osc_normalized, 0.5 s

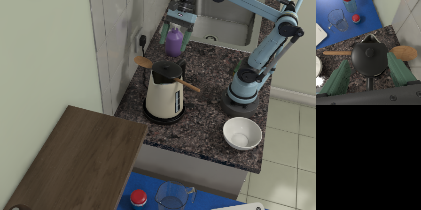R 250 179 1239, -6 55 -83, 99 16 4, 71. Camera -272 1079 2065, 36 -56 -75, -82 -57 4

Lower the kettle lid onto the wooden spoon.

[0.003, -0.024, 0.044, 0.002, -0.003, -0.003, -1.00]
